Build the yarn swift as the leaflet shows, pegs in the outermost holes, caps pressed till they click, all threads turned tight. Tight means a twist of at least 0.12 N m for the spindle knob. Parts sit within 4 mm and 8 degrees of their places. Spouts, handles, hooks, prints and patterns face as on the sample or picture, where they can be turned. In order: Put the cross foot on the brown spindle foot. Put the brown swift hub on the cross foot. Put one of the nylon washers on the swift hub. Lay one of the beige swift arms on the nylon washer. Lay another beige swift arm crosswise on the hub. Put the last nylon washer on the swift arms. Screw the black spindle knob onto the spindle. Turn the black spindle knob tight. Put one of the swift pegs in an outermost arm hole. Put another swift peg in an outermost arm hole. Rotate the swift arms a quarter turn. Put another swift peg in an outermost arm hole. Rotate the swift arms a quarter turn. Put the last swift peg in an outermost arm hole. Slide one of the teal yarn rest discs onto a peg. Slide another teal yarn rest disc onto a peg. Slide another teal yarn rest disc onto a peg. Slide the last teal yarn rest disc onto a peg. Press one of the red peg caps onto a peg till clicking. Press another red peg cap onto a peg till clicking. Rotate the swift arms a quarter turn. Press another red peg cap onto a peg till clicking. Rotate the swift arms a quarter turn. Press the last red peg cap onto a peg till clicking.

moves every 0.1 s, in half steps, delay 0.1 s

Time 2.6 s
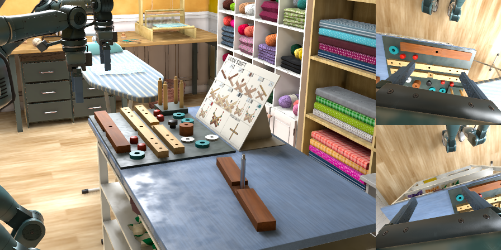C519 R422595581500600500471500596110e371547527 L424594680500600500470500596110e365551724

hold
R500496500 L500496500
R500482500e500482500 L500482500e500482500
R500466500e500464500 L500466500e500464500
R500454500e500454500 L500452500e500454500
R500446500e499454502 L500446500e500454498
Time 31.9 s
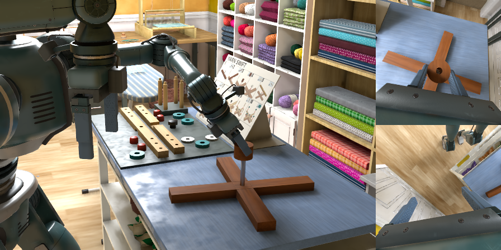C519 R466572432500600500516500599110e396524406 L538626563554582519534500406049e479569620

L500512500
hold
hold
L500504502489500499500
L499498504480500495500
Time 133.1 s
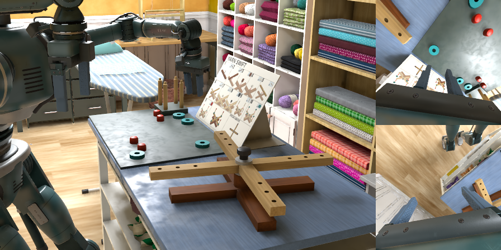C519 R443572490500600500516500599110e372523464 L503611652509599510422501562035e442562695

L464506604509502494500
L465506606509502494500
L464504604507504494500
L464504604507502494500
L464504604509502494500
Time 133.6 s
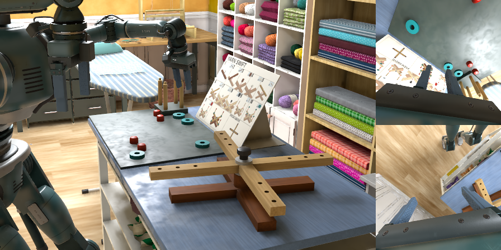C519 R443572490500600500516500599110e372523464 L492612683516597518424501564035e417567711

L464504604509502494500
L465502606509502494500
L465502606509502494500
L464502604509504494500e428516508
L464504604508504492500e431518505
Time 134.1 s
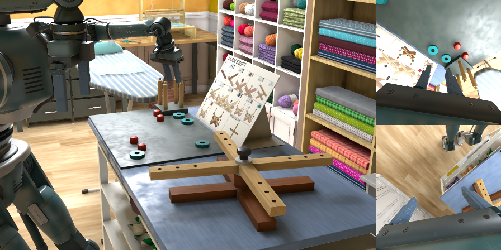C519 R443572490500600500516500599110e372523464 L482613711522594525425500566035e396571716

L467514599508502492500e439516503
L471524590508502492500e444514500
L480534559509502494500e465510499
L491534529e479504499
L496522509
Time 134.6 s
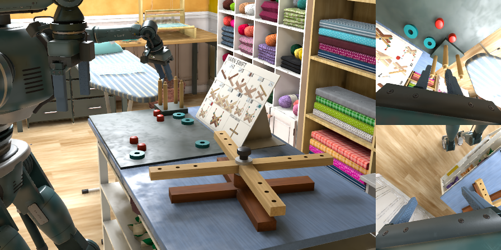C519 R443572490500600500516500599110e372523464 L475618732528591530427500568035e385574717

L499508502
hold
hold
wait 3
L502498500
hold
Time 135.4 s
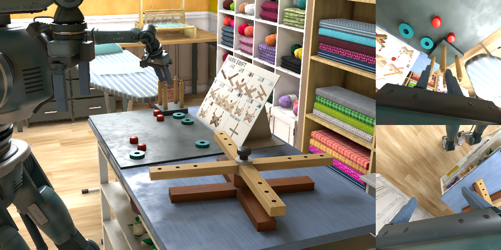C519 R443572490500600500516500599110e372523464 L475621733528591531427500568035e384574717

hold
hold
L500500510
L500500518
L500502523
L500500523
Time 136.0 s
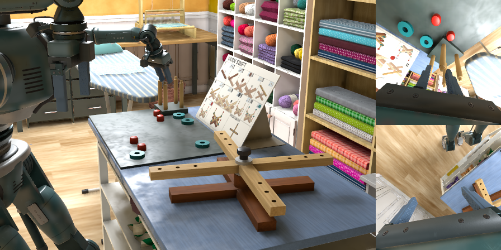C519 R443572490500600500516500599110e372523464 L475620735528591531427500568035e384574717

L500500515
hold
hold
L501514498
L501530498
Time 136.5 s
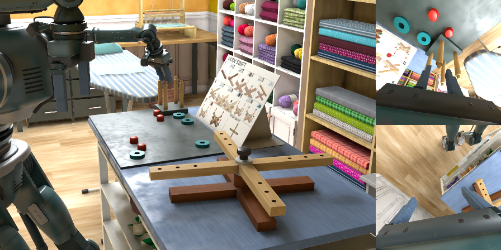C519 R443572490500600500516500599110e372523464 L475621738529591531427500568035e385573717

L500542498
L500544500
L498540500
L500532500e502504500
L500518500e496508499
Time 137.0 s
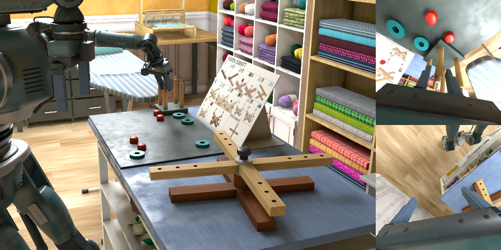C519 R443572490500600500516500599110e372523464 L475631737528591531427500568035e385573717

L500506500e500504500
hold
L500500500500500500465
hold
L500500500
hold
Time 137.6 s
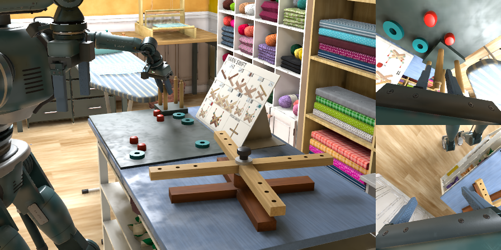C519 R443572490500600500516500599110e372523464 L475633737529591531427500568035e385574717

hold
hold
hold
hold
hold
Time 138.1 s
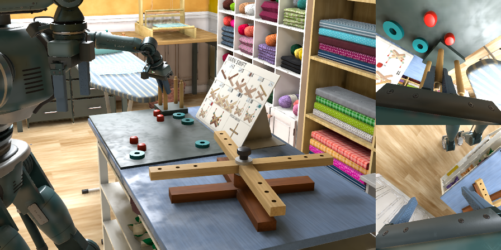C519 R443572490500600500516500599110e372523464 L475633737529591531427500568016e385574717

hold
L500496500
L500482500
L500462498
L501442496
L506432490
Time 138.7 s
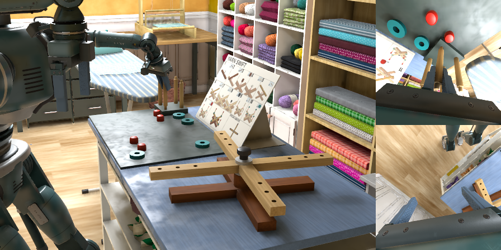C519 R443572490500600500516500599110e372523464 L475625737529591531427500568016e384574717

L518432465
L531442434
L538464414
L542482405499498502500
L544492402
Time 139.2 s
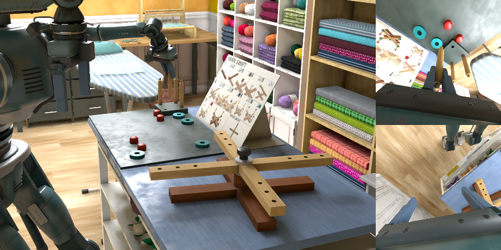C519 R443572490500600500516500599110e372523464 L483613720528591531426500567016e394571717

L545496400
L545496400
L543494401498498500500
L544494402e578482474
L546492402e579480470
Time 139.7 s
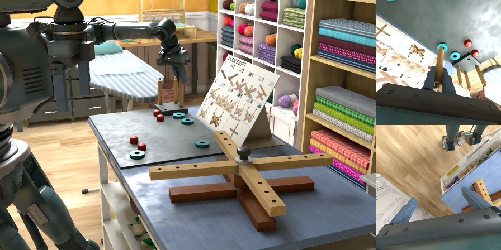C519 R443572490500600500516500599110e372523464 L495611693527591530425500566016e415568712

L544490402e581480463
L543490401e580478457
L544488402498500500500e582480449
L544488402498498500500e579482443
L543488401
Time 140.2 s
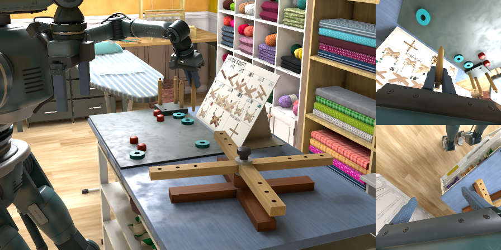C519 R443572490500600500516500599110e372523464 L506609670527592530425500566016e432563703

L544486402
L544484402498498500500
L541484401
L541482401498498499500
L542484403497498497500
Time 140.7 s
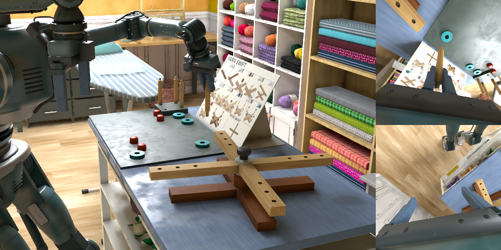C519 R443572490500600500516500599110e372523464 L517605643525592530424500565016e451559684

L540490403497498497500
L537500410497498497500
L526514438497498497500
L513524470497498497500
L506518490
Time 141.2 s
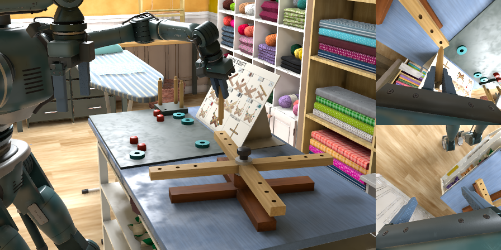C519 R443572490500600500516500599110e372523464 L526605622527592528422504563016e462558663

L501508498
hold
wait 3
L500498502
hold
hold
